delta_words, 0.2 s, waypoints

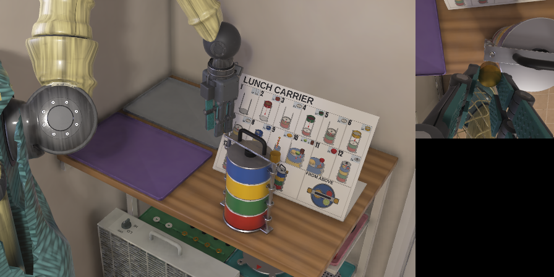R 47 835 1218, 0 100 1, 59 1 -81, 25. Base. Camera 1985, 1 59 81, 100 -2 0

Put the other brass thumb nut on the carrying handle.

R left 1 up 1 tipaway 0 close 5
